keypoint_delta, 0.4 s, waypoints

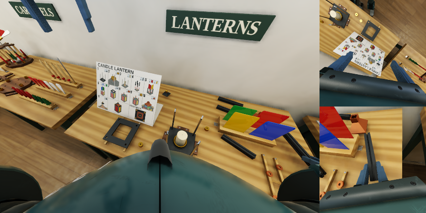R 670 513 138, -1 69 72, 100 1 1, 22. L -250 73 354, 0 100 0, -100 0 0, 110. Base. Head 0 49. Camera 566, 0 75 66, 100 0 0

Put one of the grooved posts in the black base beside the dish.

R501339499520500501478500500 L500500500 B500500500
